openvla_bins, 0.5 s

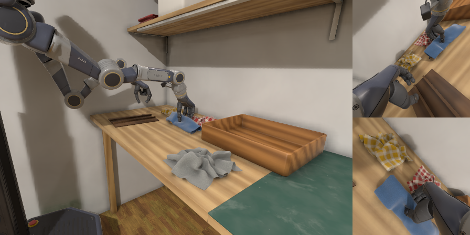R 32 11 1001, -14 98 12, 66 0 75, 9, tips 16 31 125, 22 57 126, 4 55 126, -12 55 121, -28 50 109. L -196 -98 1109, 0 97 26, -94 9 -32, 30, tips 15 -24 124, 24 -69 126, 7 -69 125, -10 -40 66, -22 -39 59. Base. Camera 1070, 1 -96 -27

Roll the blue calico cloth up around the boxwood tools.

130 124 129 130 128 126 56 126 108 133 129 145 130 128 141 130 128 138 128 128 142 128 128 128 128 128 128 128 80 128 128 128 128 128 128 128 128 128 128 128 128 128 128 128 128 128 128
